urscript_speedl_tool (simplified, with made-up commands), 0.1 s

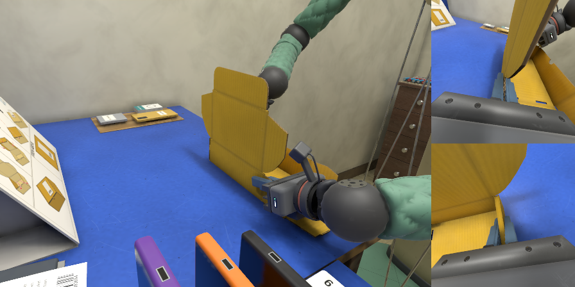R 38 305 698, -58 73 -36, -53 0 85, 9. L 101 302 504, -51 28 82, 85 1 53, 2. Base. Camera 1145, 1 40 92, 100 -3 0

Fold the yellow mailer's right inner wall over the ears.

right: speedl(in_tool([-0.021, 0.030, 0.029, -0.37, 0.00, -0.35]), a=5)
right: rq_move(207)
left: speedl(in_tool([-0.003, -0.003, 0.003, 0.00, 0.00, 0.00]), a=5)
left: rq_move(255)
set_base([0.000, 0.000, 0.00])
